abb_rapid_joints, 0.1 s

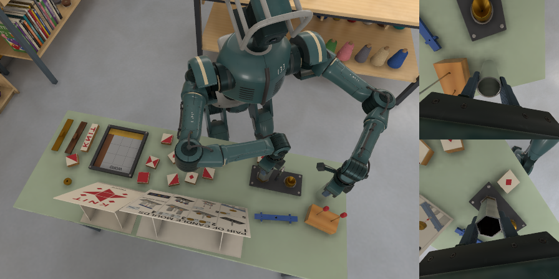R joints 95 25 -98 113 -88 83 -123, 374 -46 900, 0 0 -100, -50 86 0, 43. L joints 82 33 -85 85 84 -90 81, 521 159 873, 0 0 -100, -49 87 0, 43. Torso joints 345. Base. Camera 683 -372 1890, -45 13 -88, 30 95 -1
T_ROB_R: MoveAbsJ [95.4,24.9,-97.9,112.6,-87.9,83.0,-123.0], vmax, fine, tool0;
T_ROB_R: g_MoveTo 42.8;
T_ROB_L: MoveAbsJ [82.3,33.0,-85.5,84.8,83.6,-89.7,81.0], vmax, fine, tool0;
T_ROB_L: g_MoveTo 42.7;
Set_torso [344.7];
Set_base [0.0,0.0,0.0];

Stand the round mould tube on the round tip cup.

T_ROB_R: MoveAbsJ [95.3,24.8,-98.1,112.5,-88.0,82.9,-123.0], vmax, fine, tool0;
T_ROB_R: g_MoveTo 33.1;
T_ROB_L: MoveAbsJ [85.2,33.2,-85.6,85.2,85.9,-91.3,81.3], vmax, fine, tool0;
T_ROB_L: g_MoveTo 32.8;
Set_base [-0.1,-0.1,0.0];
